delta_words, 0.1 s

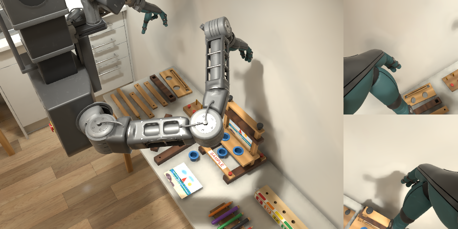R 214 829 1038, 0 100 0, 85 0 53, 96, tips 15 -12 123, 21 106 124, 4 106 125, -13 107 122. L -109 863 1352, 0 100 0, -85 0 -53, 96, tips 15 12 123, 23 -106 124, 6 -106 125, -10 -40 70. Base. Camera 1366, -2 73 68, 100 3 0

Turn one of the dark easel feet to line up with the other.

R right 0 L right 0t500498501i500503500m500502500r500501497 B500500500
